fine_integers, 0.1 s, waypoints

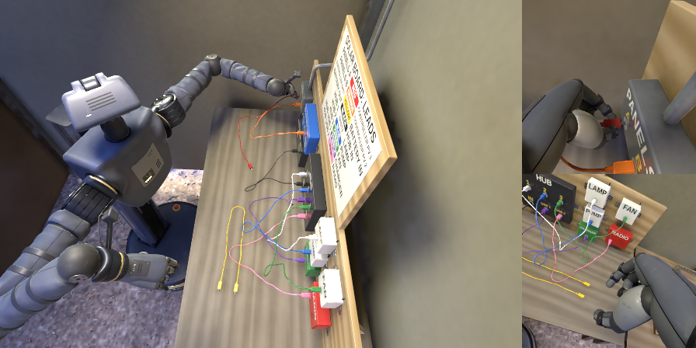R 386 -287 363, -7 25 -97, 96 26 0, 24, tips 15 20 125, 15 74 125, 7 43 74, -10 40 66, -21 39 60. L 460 683 205, 54 33 -77, 53 -85 1, 0, tips 13 -36 125, 17 -59 127, 6 -45 63, -10 -43 55, -22 -42 51. Base. Camera 670 -405 1116, -17 53 -83, 93 37 5
38578,-28709,36264,-17768,-23258,-2351,2363,1509,1985,12469,1512,7365,12535,666,4331,7444,-992,3978,6598,-2103,3890,5963,46040,68279,20549,-26898,-7772,-9618,46,1250,-3636,12451,1744,-5878,12652,623,-4486,6296,-1008,-4290,5535,-2203,-4204,5072,0,0,0

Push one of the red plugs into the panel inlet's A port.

38675,-28717,36286,-17824,-23187,-2379,2430,1519,1967,12456,1508,7350,12536,665,4336,7458,-997,3990,6628,-2084,3947,5950,46160,68333,20483,-26961,-7633,-9637,0,1936,-7136,10732,2312,-2179,10649,619,-4484,6305,-979,-4217,5583,-2135,-4114,5153,4,1,-3
